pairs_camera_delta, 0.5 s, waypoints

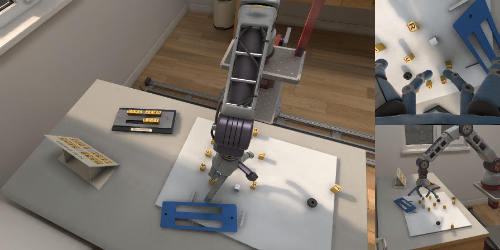R 123 154 707, 8 56 82, -73 60 -34, 126, tips 18 -98 131, 18 104 128, -18 19 147, -18 -19 147. Camera 758, -8 -57 -82

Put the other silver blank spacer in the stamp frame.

position x=+56 y=+39 z=-10 rotation rx=-1.9 ry=-13.6 rz=-20.2 index index_x=+0 index_y=+0 index_z=+1 middle middle_x=+0 middle_y=+0 middle_z=+0 ring ring_x=+0 ring_y=+0 ring_z=+0
